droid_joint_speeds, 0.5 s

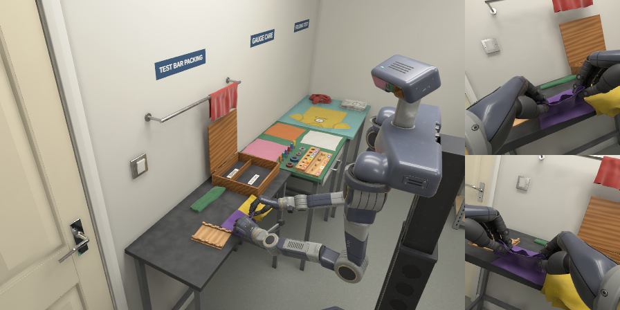R joints 31 1 -45 70 138 -12 -117, 549 -43 850, 55 46 -70, 79 -1 61, 0, tips 14 42 125, 20 54 126, 2 49 127, -12 47 122, -28 49 109. L joints -71 3 65 70 111 -18 -96, 551 52 850, 53 -47 -70, -79 1 -61, 0, tips 15 -41 125, 20 -54 126, 4 -51 127, -13 -47 122, -28 -49 109. Torso joints 679. Base. Camera 42 1067 1831, 43 -77 -48, -87 -49 1

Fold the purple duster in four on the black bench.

[0.03, 0.01, -0.03, 0.03, -0.17, 0.03, 0.18, 1.00, 0.000, 0.000, 0.000, 0.000, 0.000, 0.000, 0.000, 0.000, 0.000, 0.000, 0.000, 0.000, 0.000, 0.000, 0.000, 0.01, 0.01, -0.01, 0.01, -0.02, 0.00, 0.02, 1.00, 0.000, 0.000, 0.000, 0.000, 0.000, 0.000, 0.000, 0.000, 0.000, 0.000, 0.000, 0.000, 0.000, 0.000, 0.000, 0.000, 0.000, 0.000, 0.000]
